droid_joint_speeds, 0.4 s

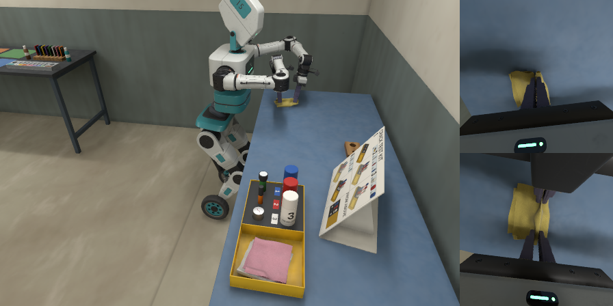R joints 92 -1 -86 106 -95 93 -87, 323 87 38, 13 4 -99, 25 -97 0, 12. L joints 99 32 -97 100 -74 88 82, 415 111 38, -15 -4 -99, 25 -97 0, 3. Torso joints 280. Base. Camera 562 -1737 888, -25 78 -57, 96 29 -1

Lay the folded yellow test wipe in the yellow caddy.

[0.06, -0.03, 0.08, -0.04, 0.08, 0.06, -0.01, 0.95, 0.06, 0.03, 0.05, 0.01, 0.06, 0.07, 0.00, 0.96, 0.000, 0.000, 0.000, 0.000]
